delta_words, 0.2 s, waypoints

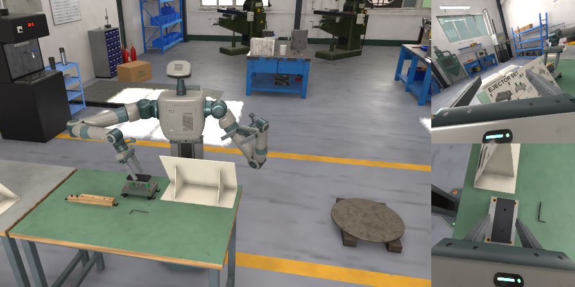R -454 1024 1703, 42 91 -9, -20 0 -98, 73. L 84 818 1717, -72 7 -69, -68 13 73, 128. Base. Camera 2002, 0 44 90, 100 1 0

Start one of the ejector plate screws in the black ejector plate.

R left 33 up 10 away 8 tipaway 1 tipleft 2 L right 0 B500500500
